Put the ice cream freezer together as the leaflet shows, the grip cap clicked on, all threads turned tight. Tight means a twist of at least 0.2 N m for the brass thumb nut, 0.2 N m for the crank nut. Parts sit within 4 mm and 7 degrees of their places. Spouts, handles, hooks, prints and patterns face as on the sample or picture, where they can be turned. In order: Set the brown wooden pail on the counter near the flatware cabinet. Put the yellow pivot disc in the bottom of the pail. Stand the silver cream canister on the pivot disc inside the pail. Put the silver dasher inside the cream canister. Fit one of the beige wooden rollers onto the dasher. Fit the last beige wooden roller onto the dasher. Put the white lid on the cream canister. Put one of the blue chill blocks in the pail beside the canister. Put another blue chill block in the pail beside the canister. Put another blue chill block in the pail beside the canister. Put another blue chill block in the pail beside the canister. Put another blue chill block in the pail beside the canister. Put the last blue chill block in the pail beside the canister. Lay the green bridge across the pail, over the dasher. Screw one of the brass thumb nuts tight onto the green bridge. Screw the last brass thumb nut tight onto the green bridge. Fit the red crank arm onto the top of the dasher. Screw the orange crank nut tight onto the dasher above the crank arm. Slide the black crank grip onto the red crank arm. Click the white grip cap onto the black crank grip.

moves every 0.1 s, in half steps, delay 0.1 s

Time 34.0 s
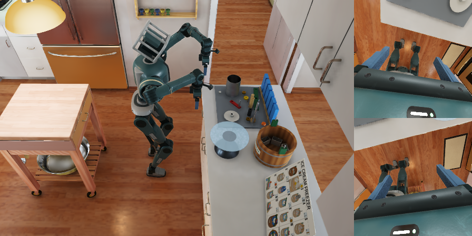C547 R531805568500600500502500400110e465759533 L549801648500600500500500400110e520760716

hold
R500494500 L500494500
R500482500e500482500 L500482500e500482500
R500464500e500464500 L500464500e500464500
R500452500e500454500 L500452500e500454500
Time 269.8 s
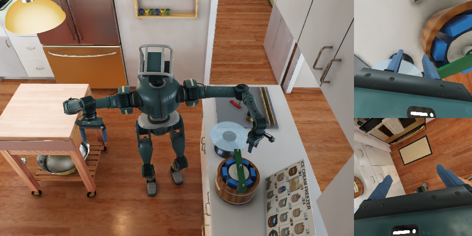C547 R392787473507591459402515515110e344784535 L611825488500600497427498431048e601780564

B467504542
B457505555
B450505564
B448505568
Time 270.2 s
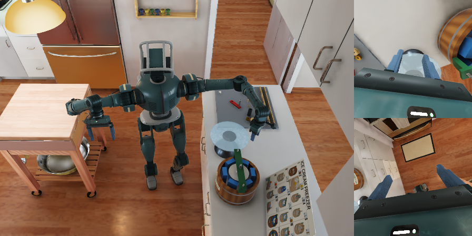C547 R404787478512591460401515504110e350784534 L621825517500600497435498424048e602780591

B451505565
B456505558
B466504545
B478503529
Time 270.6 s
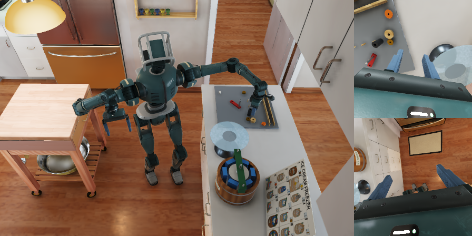C547 R424786489519591463402514485110e360784533 L629824569501600497451498413048e596780638

B491501512
hold
hold
hold
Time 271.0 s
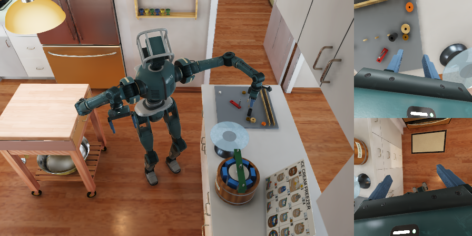C547 R429786493521591464403515480110e363784533 L629824583501600497456498410048e593780650

hold
hold
hold
hold
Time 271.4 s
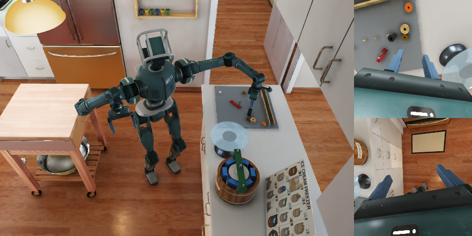C547 R429786492521591464403515480110e363784533 L629824583501600497456498410048e593780650

L502512508500496500500
L505530516502490501500
L507560524502484501500
L510584528501482503488
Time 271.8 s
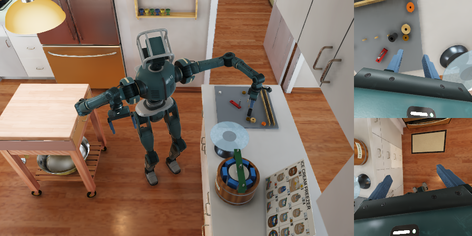C547 R429787492521591464403515480110e363784533 L630827584501600498459498409048e593781651

L510598528501484503500
L508604523502486501500
L503606515502490501500e503522504
L501596510e502516496
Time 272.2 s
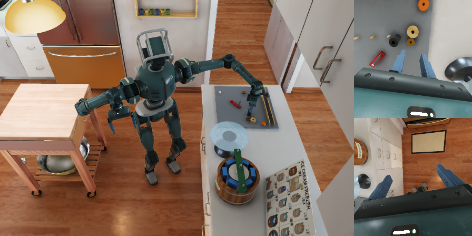C547 R429786492521591464403515480110e363784533 L632848590500600499470499404036e594788655

L502574505500498500500
L501548503
L500524500
hold
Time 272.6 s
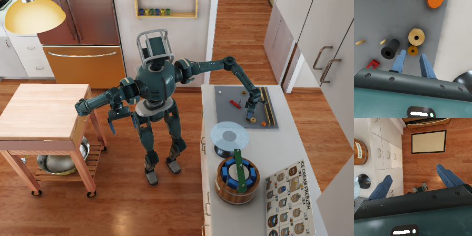C547 R429787492521591464403515480110e363784533 L632864591499600500473499404036e594792654

hold
hold
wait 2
L501500498
hold
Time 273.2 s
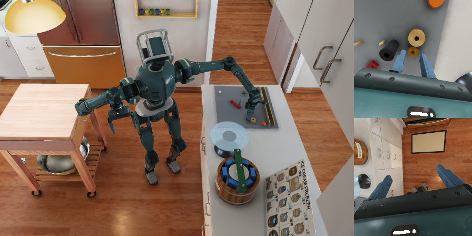C547 R429787492521591464403515480110e363784533 L632865591499600499473499404036e594792654

hold
hold
L500508500500498500500
L500516500
L500526500500498500500
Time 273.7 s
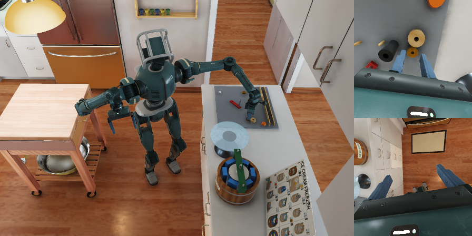C547 R429787492521591464403515480110e363784533 L632866591499600499474499404036e594792653

L500534500e501516498
L501530503
L502520501
L500508500
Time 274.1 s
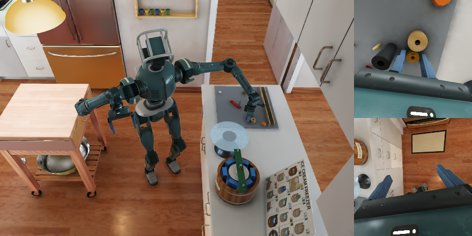C547 R429786492521591464403515480110e363784533 L632872591499600499474499403036e595795652

hold
L500500500500500500485
hold
hold
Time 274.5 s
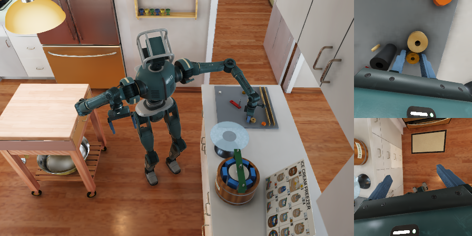C547 R429787492521591464403515480110e363784533 L632873591499600499474499403031e595795652

hold
hold
L500500500500500500492
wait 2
L501484498500496500500
L500462496500490500500
L500432487498472499500
